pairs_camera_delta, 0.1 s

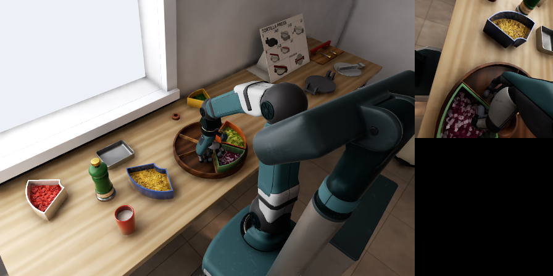R 34 79 1077, 54 53 65, -83 48 29, 12, tips 18 26 106, 19 63 108, 7 44 67. Camera 1645, 7 -72 -69

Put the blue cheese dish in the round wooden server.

position x=+0 y=-1 z=-1 grip=-1 thumb thumb_x=-1 thumb_y=+2 thumb_z=+0 index index_x=-2 index_y=+2 index_z=+0 middle middle_x=+0 middle_y=+0 middle_z=+6
